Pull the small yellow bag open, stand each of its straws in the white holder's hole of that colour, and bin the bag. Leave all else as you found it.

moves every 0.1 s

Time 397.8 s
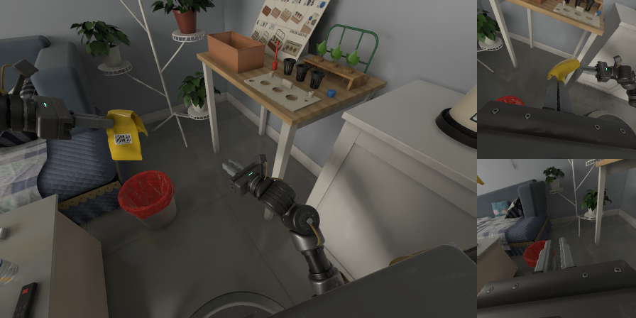C545 R492617359434518573574500567014e564647264 L423568348563553557567500426002e353538252

B505501504
B511501502
B525501502
B540501498
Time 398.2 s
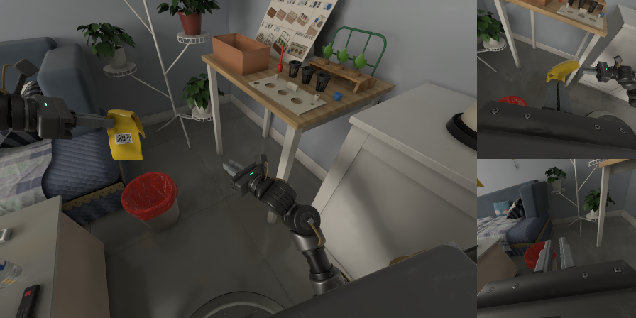C545 R493616359434517573574500567014e564647266 L423567349562553557567501426002e352538253

B550500493
B552500492
B547500492
B535500493
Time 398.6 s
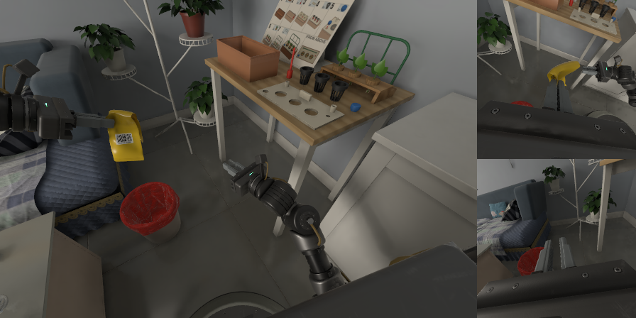C545 R493617359434517573574500567014e564647267 L423568349563553557567500426002e352538254

B518500493
hold
hold
hold
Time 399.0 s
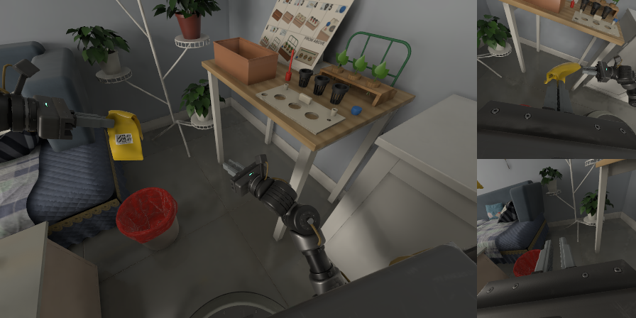C545 R493616359434517573574500567014e564647265 L423568349563553557567500426002e353538252

hold
hold
hold
R500500500
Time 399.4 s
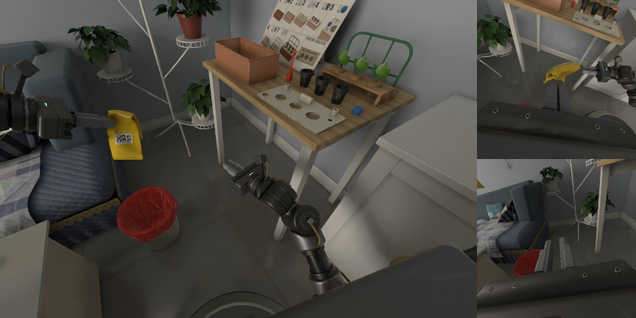C545 R493616359434517573574500567014e564647265 L423568349563553557567500426002e353538252

hold
hold
hold
hold
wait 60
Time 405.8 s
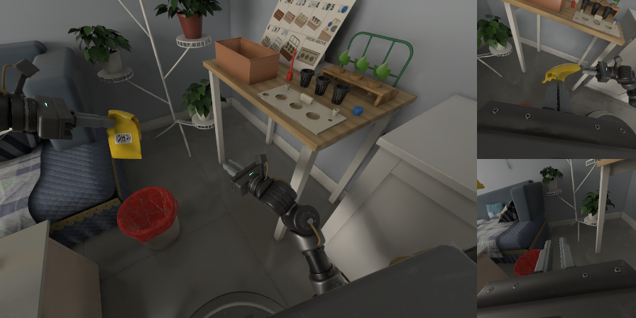C545 R493617359434517573574500567014e564647265 L423568349563553557567500426002e353538252

hold
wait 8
L485523505499497503500
L470546510499495505500
L462559512498493506500
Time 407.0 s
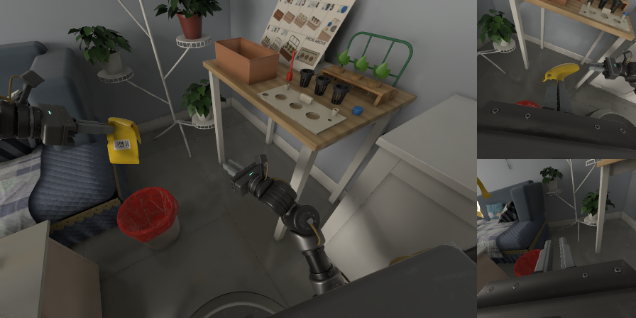C545 R493617359434517573574500567014e564647265 L418577351559556559570502428002e352541252

L462559512498493506500
L463558512498493507500
L463558512499493507500e501519503
L463559512499493506500e501518505
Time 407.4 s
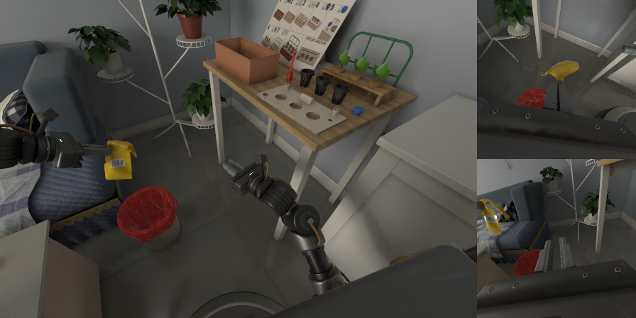C545 R493617359434517573574500567014e564647265 L402601356548562562576507435002e352550252

L464559511498493506500e503521508
L468560510498493507500e505523508
L472562508499493507500
L477564506499494506500
